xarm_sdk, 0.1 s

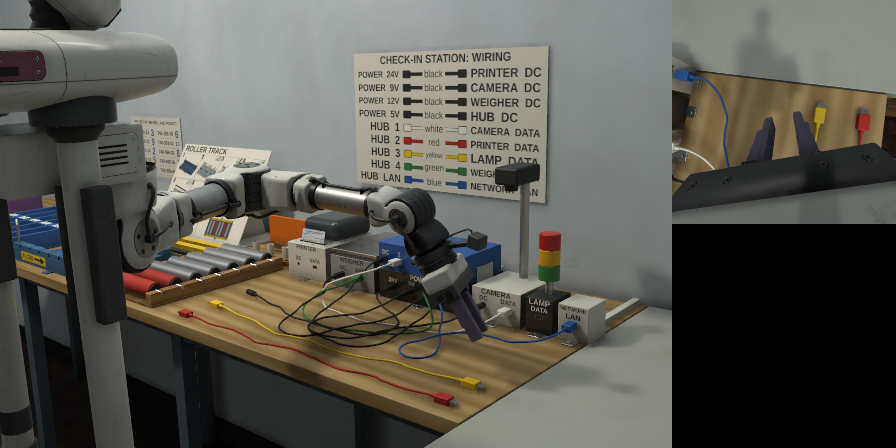R 670 -361 76, 18 -46 -87, -94 -35 -1, 27. Base. Camera -360 -1030 523, 71 67 -21, 68 -73 -4
arm.set_servo_cartesian([670.4, -361.4, 76.5, -179.3, -29.7, -69.9])
arm.set_gripper_position(207)
base.move(0.0, 0.0, 0.0)

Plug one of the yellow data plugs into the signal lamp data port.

arm.set_servo_cartesian([647.4, -354.8, 74.3, -179.4, -29.7, -79.1])
